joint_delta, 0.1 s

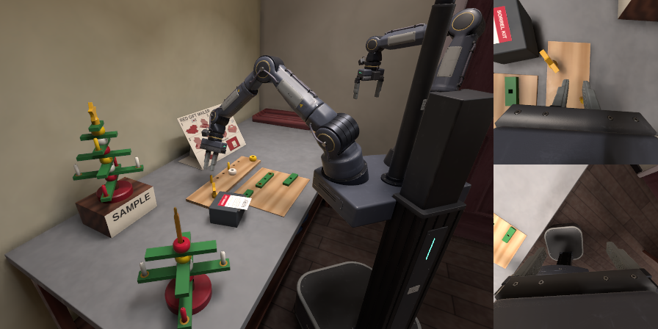R joints -10 11 9 98 -21 79 24, 407 -180 376, 0 0 -100, 0 -100 0, 110. L joints 20 48 -32 76 -24 51 -71, 386 601 120, -31 33 -89, 73 68 -1, 24. Torso joints 576. Base. Camera -653 719 656, 86 -24 -45, -28 -96 -1

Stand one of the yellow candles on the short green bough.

L500541525455503497488500 B500500500
